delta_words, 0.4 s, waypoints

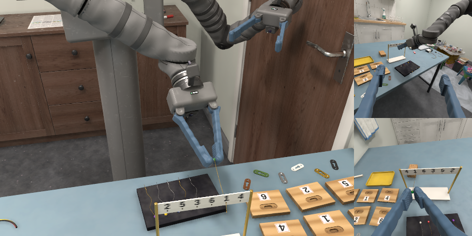R 68 422 505, 28 57 -77, -94 0 -34, 4. L 217 314 892, -55 26 -80, -83 -1 56, 124. Camera 1379, 0 54 84, 100 1 0

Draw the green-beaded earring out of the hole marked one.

R down 3 away 1 close 3
